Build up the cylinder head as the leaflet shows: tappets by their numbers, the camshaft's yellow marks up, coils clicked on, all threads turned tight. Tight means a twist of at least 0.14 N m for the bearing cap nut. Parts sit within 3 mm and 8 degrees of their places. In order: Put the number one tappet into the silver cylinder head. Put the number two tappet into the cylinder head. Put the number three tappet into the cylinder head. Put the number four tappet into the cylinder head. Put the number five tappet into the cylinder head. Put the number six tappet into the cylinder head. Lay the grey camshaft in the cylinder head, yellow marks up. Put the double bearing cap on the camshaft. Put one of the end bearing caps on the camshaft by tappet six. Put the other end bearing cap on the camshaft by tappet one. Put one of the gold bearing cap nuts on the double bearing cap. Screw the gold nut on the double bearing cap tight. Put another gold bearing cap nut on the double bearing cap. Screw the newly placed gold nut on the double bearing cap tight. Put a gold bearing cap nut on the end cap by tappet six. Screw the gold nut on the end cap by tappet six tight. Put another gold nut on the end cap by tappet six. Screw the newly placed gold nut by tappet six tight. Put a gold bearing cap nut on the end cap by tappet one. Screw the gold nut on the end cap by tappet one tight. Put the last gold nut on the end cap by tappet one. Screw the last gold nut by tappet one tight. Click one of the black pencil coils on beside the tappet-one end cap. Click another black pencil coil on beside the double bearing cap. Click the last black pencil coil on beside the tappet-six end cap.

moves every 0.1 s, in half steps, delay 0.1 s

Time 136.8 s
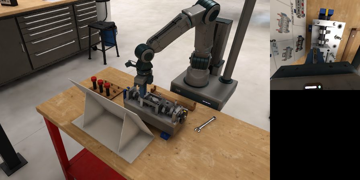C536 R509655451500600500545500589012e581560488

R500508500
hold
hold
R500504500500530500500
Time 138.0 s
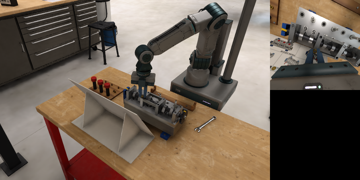C536 R509656451500600500598500481012e586565478

R500500500500618500500
R502498499498618501500e523530456
R502498499498616501500
R502498499501616502500
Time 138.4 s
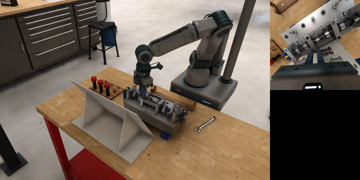C536 R509656451501600500537499407012e591570469

R502498499500618500500e518540457
R502498499498618501500
R502498499498616501500
R502498499500616500500e513544460
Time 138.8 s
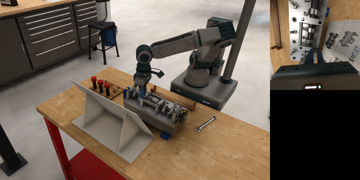C536 R509657451500600500451500413012e595578460

R502496499500618500500
R502496499498618501500e508546464
R502496499498618501500
R502496499498618501500e505546469
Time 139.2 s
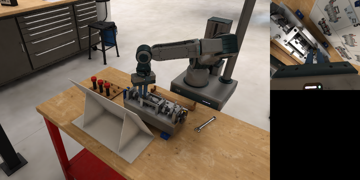C536 R509657451500600500401500483012e597588452

R502496499498616501500
R503496497498616501500e502544475
R503496497498612501500
R503496497498584501500
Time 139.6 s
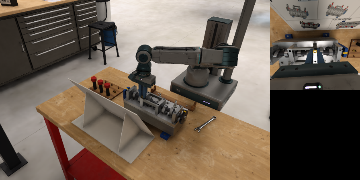C536 R509657451500600500418500557012e598598446

R503496497498550501511e498518491
R503496497499522498500
hold
R497500503500500500500
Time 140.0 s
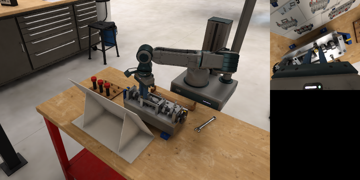C536 R510656451500600500449500586023e598603443

hold
hold
R498502501
hold
